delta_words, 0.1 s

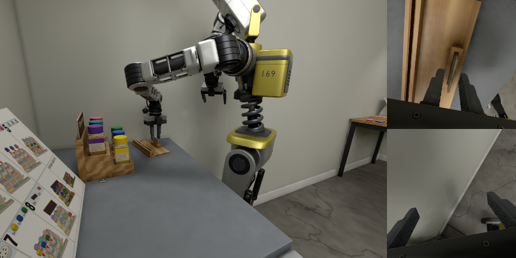R 128 91 1038, 24 76 60, 93 0 -36, 110. L -193 284 911, 0 100 0, 78 0 63, 25. Base. Camera 344, 1 25 97, 100 -4 0

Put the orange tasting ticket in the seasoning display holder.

R right 0 L left 1 down 9 tipaway 0 B500500500
